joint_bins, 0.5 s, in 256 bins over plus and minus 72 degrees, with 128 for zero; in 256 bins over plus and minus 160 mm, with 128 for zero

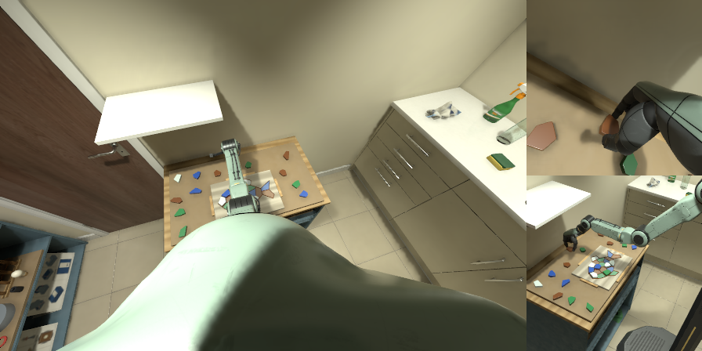R joints -5 31 58 -4 -53 8, 778 67 80, -2 0 -100, 100 -2 -2, 22, tips 20 27 149, 20 84 150, 8 52 81, -13 49 73. Torso joints 751. Base. Camera 98 -12 936, 52 -9 -85, -17 -99 0

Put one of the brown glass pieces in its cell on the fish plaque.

119 116 153 97 91 197 16 128 128 128 128 128 128 128 129 125 128 129 125 128 128 128 128
